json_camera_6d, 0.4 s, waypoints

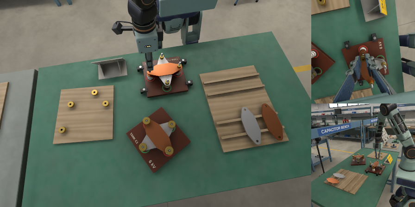R -25 -158 560, 3 33 94, -16 -93 33, 16. Base. Camera 602, -3 -33 -94
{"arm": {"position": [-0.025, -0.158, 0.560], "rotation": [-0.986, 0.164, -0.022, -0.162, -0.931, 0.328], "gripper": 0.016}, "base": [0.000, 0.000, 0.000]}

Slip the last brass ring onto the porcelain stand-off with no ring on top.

{"arm": {"position": [-0.025, -0.149, 0.586], "rotation": [-0.986, 0.164, -0.023, -0.162, -0.930, 0.330], "gripper": 0.000}, "base": [0.000, 0.000, 0.000]}
